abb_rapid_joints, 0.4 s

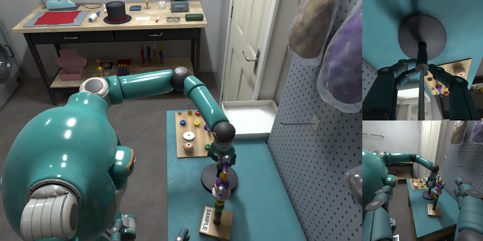R joints 15 45 61 127 -43 89 -120, 266 -306 411, 32 95 -7, 94 -31 13, 126, tips 0 -75 146, 12 74 147, -12 74 147. L joints 101 40 -82 89 -99 95 -130, 516 110 129, 10 29 -95, -93 36 1, 19, tips 0 19 146, 12 -18 146, -12 -17 146. Torso joints 457. Base. Camera 323 -564 934, 4 76 -65, 100 -6 -1
T_ROB_R: MoveAbsJ [15.3,45.4,61.4,126.7,-42.8,89.3,-120.2], vmax, fine, tool0;
T_ROB_R: g_MoveTo 126.1;
T_ROB_R: Set_thumb [0.0,-74.9,145.6];
T_ROB_R: Set_index [11.5,73.6,146.7];
T_ROB_R: Set_middle [-11.5,73.6,146.7];
T_ROB_L: MoveAbsJ [101.0,39.6,-82.2,89.3,-98.8,95.1,-130.3], vmax, fine, tool0;
T_ROB_L: g_MoveTo 19.1;
T_ROB_L: Set_thumb [0.0,18.9,145.8];
T_ROB_L: Set_index [11.5,-18.0,146.2];
T_ROB_L: Set_middle [-11.5,-16.5,146.3];
Set_torso [456.6];
Set_base [0.0,0.0,0.0];

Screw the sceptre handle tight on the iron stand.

T_ROB_L: MoveAbsJ [100.8,43.8,-82.7,97.2,-102.7,89.9,-146.7], vmax, fine, tool0;
T_ROB_L: g_MoveTo 23.6;
T_ROB_L: Set_thumb [0.0,21.8,145.9];
T_ROB_L: Set_index [11.5,-21.3,146.4];
T_ROB_L: Set_middle [-11.5,-19.7,146.4];
Set_base [-0.1,0.0,0.0];
